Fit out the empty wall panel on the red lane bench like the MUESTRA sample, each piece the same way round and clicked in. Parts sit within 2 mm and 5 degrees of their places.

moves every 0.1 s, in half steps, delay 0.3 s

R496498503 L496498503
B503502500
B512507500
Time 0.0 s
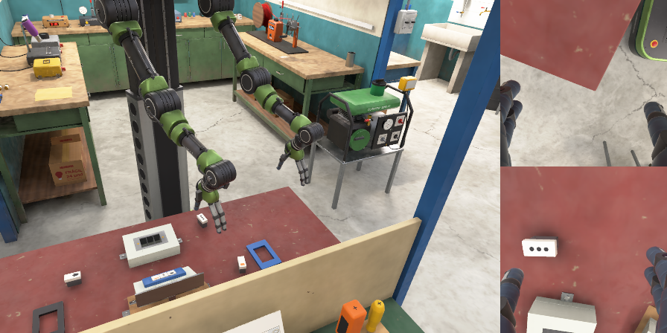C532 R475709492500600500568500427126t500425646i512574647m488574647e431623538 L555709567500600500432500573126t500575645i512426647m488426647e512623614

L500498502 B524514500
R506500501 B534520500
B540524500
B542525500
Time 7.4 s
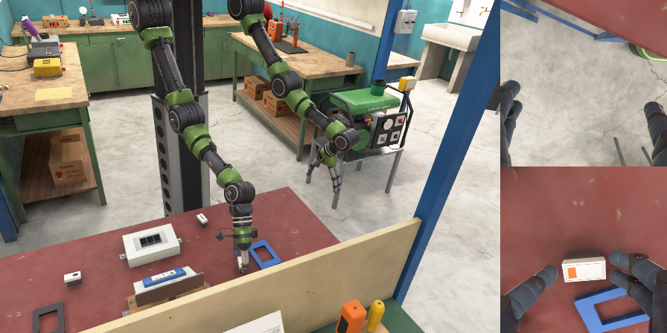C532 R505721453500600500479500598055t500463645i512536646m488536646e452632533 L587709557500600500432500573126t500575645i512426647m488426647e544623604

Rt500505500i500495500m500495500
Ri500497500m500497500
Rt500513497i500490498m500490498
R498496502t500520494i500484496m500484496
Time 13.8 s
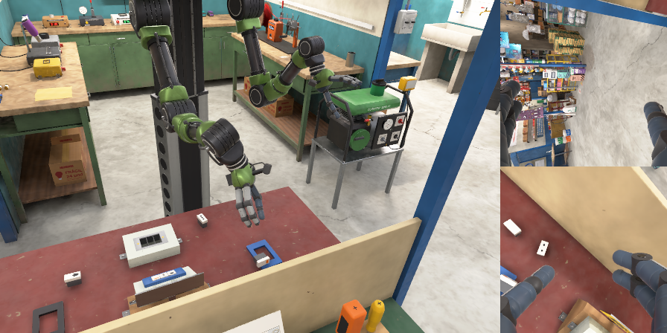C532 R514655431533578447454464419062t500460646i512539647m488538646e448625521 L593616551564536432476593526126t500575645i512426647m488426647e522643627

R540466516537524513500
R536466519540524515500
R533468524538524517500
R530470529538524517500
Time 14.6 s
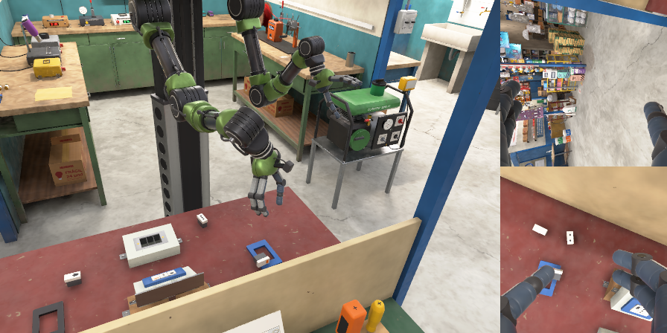C532 R524647436513596474436488424062t500460646i512539647m488538646e460607510 L593616550564536432476593526126t500575645i512426647m488426647e522643627

R507488544538524519500
R503490546536524519500
R496494550537524521500
R490496553535524522500
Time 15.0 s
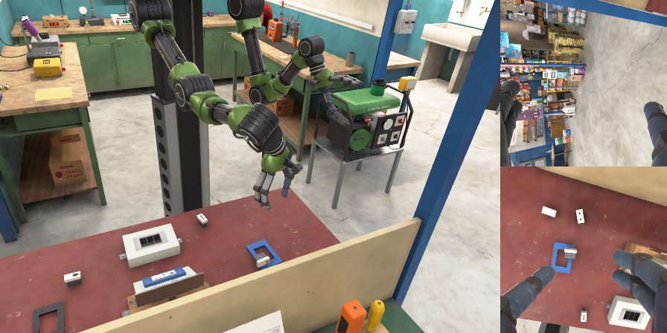C532 R527645443499600496426496432062t500460646i512539647m488538646e465596506 L593616550564536432476593526126t500575645i512426647m488426647e522643627

R485498550533522520500
R485500546528520517500
R485500538521516514500
R486500531516512509500
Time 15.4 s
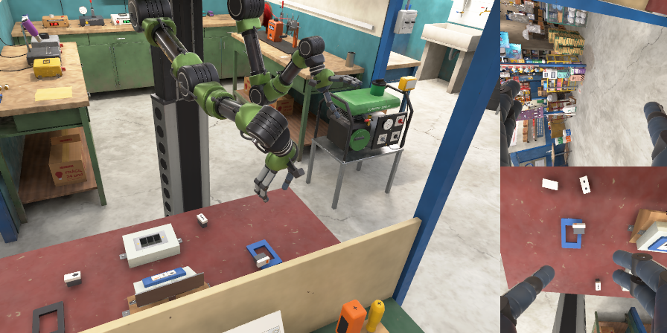C532 R525645451489598515419499442062t500460646i512539647m488538646e468587504 L593616551564536432476593526126t500575645i512426647m488426647e522643627

hold
hold
R493498507502502502500
hold
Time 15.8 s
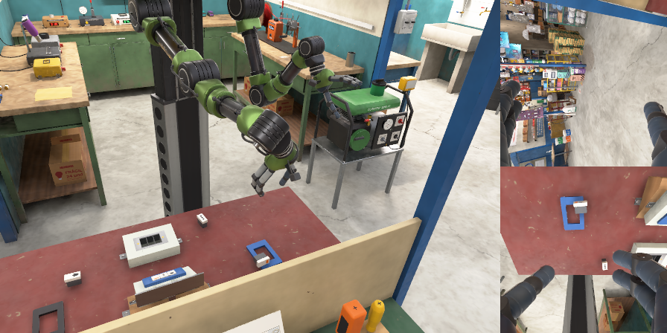C532 R524645454485596524415500447062t500460646i512539647m488538646e468586504 L593616550564536432476593526126t500575645i512426647m488426647e522643627

hold
hold
hold
R497498507
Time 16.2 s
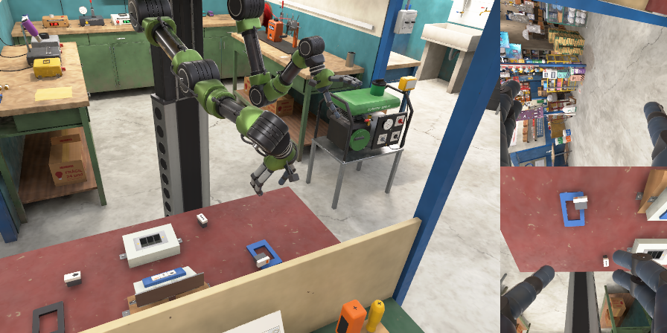C532 R524645455484596525415500448062t500460646i512539647m488538646e468586503 L593616550564536432476593526126t500575645i512426647m488426647e522643627

hold
L497498505
hold
L497498507
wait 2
L498498502
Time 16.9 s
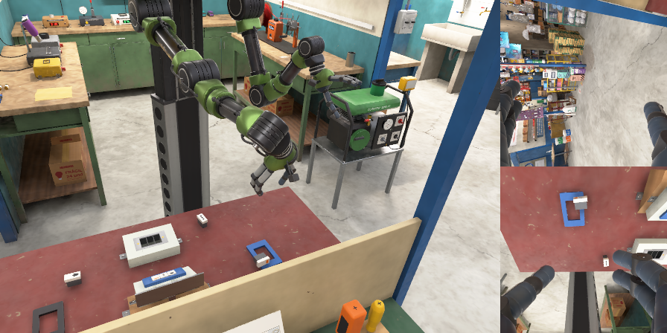C532 R524645455484596525415500448062t500460646i512539647m488538646e468586503 L593616551564536432476593526126t500575645i512426647m488426647e522644627

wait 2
L498500502
R497504505e502496498 L498506502e502506498
R497512505e502506498 L498514502e502516498
R497524505e502518498 L498526502e502528498
R497536507e502530498 L498538502e502538498
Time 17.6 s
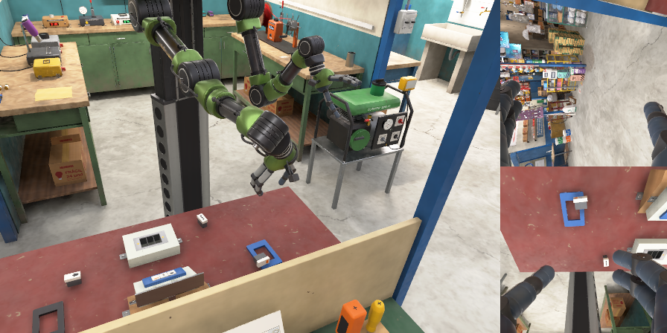C532 R524645455485596525415500448062t500460646i512539647m488538646e468586503 L593616551564536432476593526126t500575645i512426647m488426647e522644627

R497548507e502538498 L498550502e500548500
R497560507e504540497 L498560502e496556503
R497564505e504542497 L498564502e497558505
R497564505e503542495 L498564502e496560503
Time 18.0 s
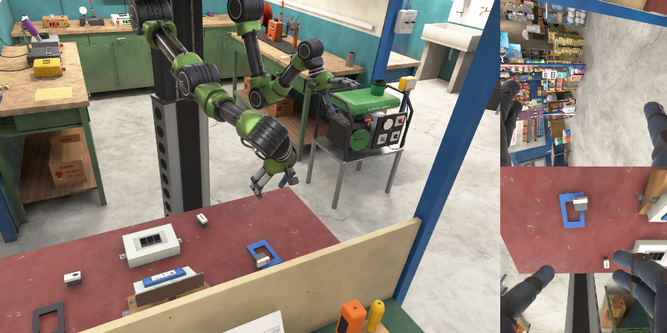C532 R524649455485596525415500448062t500460646i512539647m488538646e468591503 L593620551564536432476593526126t500575645i512426647m488426647e522649627

R495560505e502546498 L498562502e500558500
R495558507e502548498 L498560502e500558500
R495554507e502550498 L498556502e502556498
R497554507e502548498 L498556502e502556498
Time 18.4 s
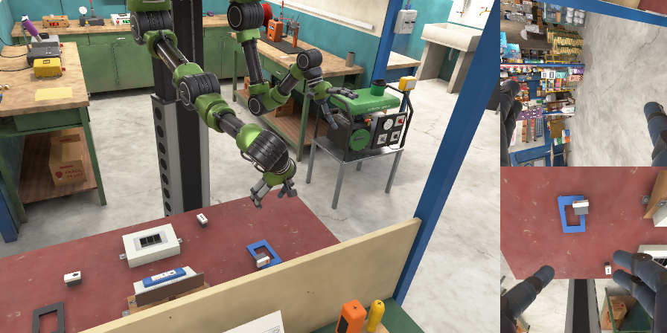C532 R524659455485596525415500448062t500460646i512539647m488538646e468598503 L593630551564536432476593526126t500575645i512426647m488426647e521658628

R497552507e502550498 L498554502e504556497
R497554505e502548498 L498556502e502556498
R497554505e502550498 L498554502e504556497
R495556505e502550498 L498558502e502558500
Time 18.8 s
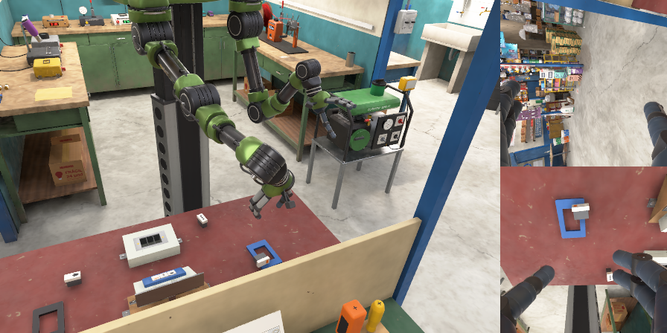C532 R524670455484596525415500448062t500460646i512539647m488538646e468607503 L593641551564536432476593526126t500575645i512426647m488426647e521667628

R495556505e502550498 L498556502e502558498
R495554505e502552498 L498554502e504556497
R497556507e502550498 L501556504e502556498
R497554507e502550500 L501554504e504556497
